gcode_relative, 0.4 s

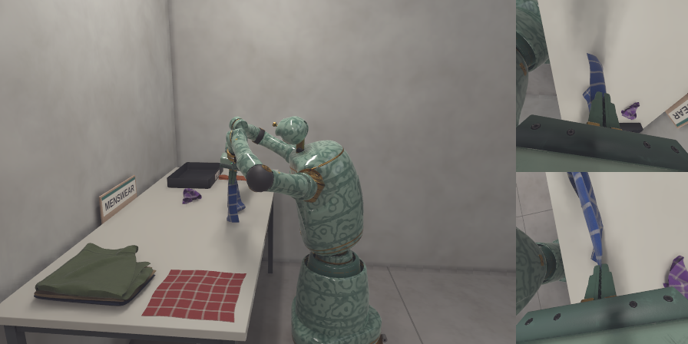R 483 -76 988, 3 35 -94, 100 0 3, 2. L 472 154 988, 16 -34 -93, 98 -4 19, 2. Base. Camera 252 1713 1436, 7 -97 -25, -100 -7 0

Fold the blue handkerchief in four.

T1 G91 G1 X29.4 Y-1.1 Z-27.3 A0.2 B0.5 C0.1 S0.0
T2 G91 G1 X29.4 Y-0.4 Z-26.3 A-0.1 B1.1 C0.0 S1.3
